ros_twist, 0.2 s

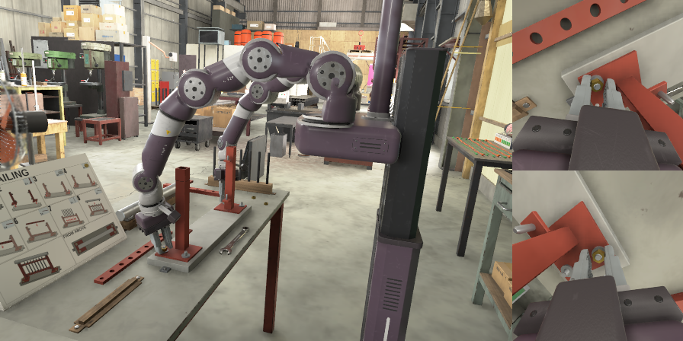R 479 -270 45, -11 26 -96, 90 -38 -20, 23. L 484 203 45, -8 -26 -96, -52 -81 26, 22. Base. Camera -32 1077 527, 27 -93 -24, -96 -29 5

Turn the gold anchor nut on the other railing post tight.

right_twist: {linear: {x: -0.002, y: -0.001, z: 0.000}, angular: {x: 0.25, y: -0.58, z: 2.15}}
right_gripper: {position: 0.023}
left_twist: {linear: {x: -0.001, y: -0.001, z: 0.000}, angular: {x: 0.14, y: 0.59, z: 2.13}}
left_gripper: {position: 0.022}
cmd_vel: {linear: {x: 0.000, y: 0.000}, angular: {z: 0.00}}
